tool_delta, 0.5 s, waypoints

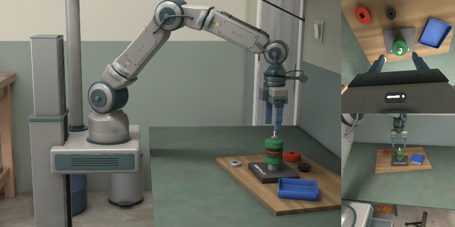R 322 365 1517, 0 100 1, 14 1 -99, 78. Base. Camera 549, 0 22 98, 100 0 0

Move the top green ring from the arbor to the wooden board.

R505506561500500500500 B500500500
